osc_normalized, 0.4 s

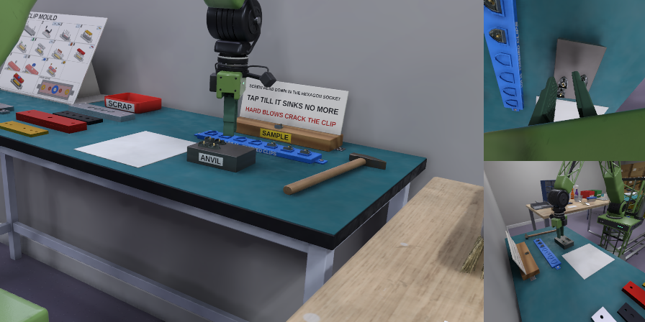R 810 31 60, 1 1 -100, -92 -38 -1, 28. Camera -125 -510 338, 84 46 -30, 49 -87 5

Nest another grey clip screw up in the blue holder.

[-0.187, 0.068, -0.032, -0.006, 0.010, -0.418, 0.47]
